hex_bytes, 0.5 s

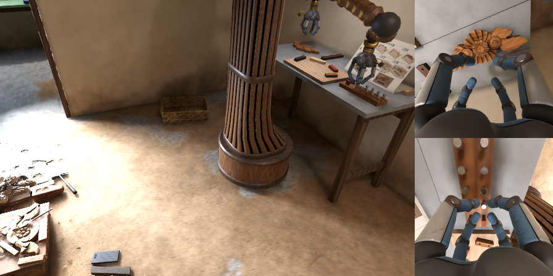R 944 726 1643, 0 100 0, -93 0 38, 32, tips 0 -26 179, 26 0 179, 0 26 179, -26 0 179. L 875 666 2507, 0 100 0, -74 0 67, 62, tips 0 41 179, 41 0 179, 0 -41 179, -41 0 178. Base. Camera 808, 1 58 81, 100 -1 0

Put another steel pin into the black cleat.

8097FE8FD800800800E5280085D8017BA8007FB8007BA7FB8658007FC800800800800800800AE7800800800800800800800800800800800800800800800
